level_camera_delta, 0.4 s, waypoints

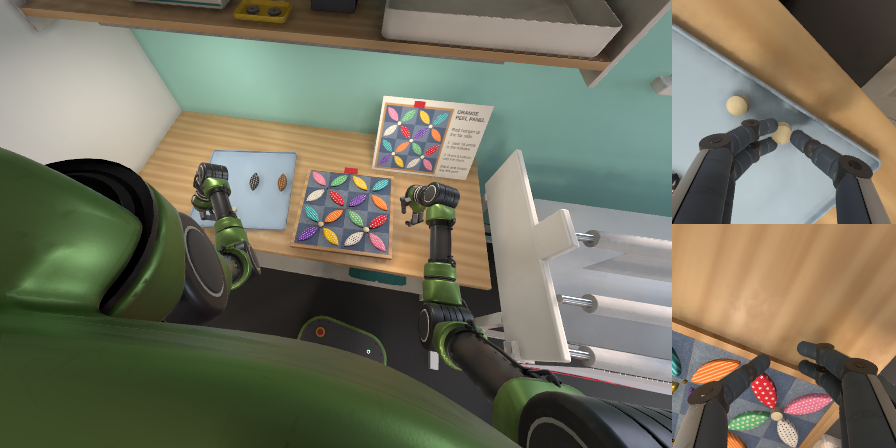R 269 799 451, 0 100 0, 37 0 -93, 29, tips 0 -24 145, 12 23 146, -12 23 147. L -460 848 473, 0 100 0, -90 0 -43, 12, tips 0 15 144, 12 -15 145, -12 -14 146. Base. Camera 882, 0 89 46, 100 0 0

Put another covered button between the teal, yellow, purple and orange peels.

R500500499500499500501t500500500i500499500m500500500 L582446545539462499488t500485494i500513495m500512495 B500500500
